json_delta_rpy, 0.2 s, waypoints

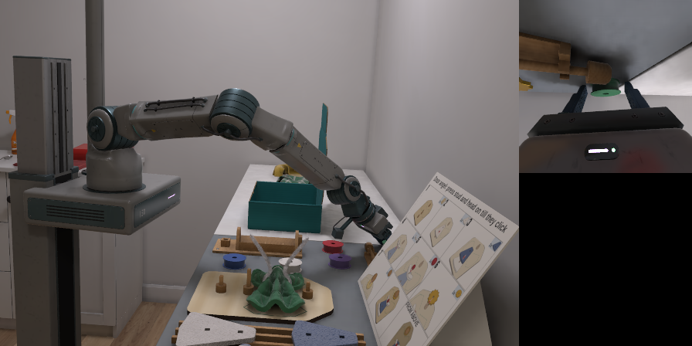R 801 136 17, 59 40 -70, -56 83 0, 70. Base. Camera 724 -1275 454, -20 96 -18, 98 21 4

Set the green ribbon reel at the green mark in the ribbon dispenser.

{"arm": {"position": {"x": 0.1, "y": 0.0, "z": 0.5}, "rotation": {"roll": 0.0, "pitch": 0.5, "yaw": -0.7}, "grip": 0.45}, "base": {"forward": -0.3, "left": 0.0, "turn_left": 0.0}}
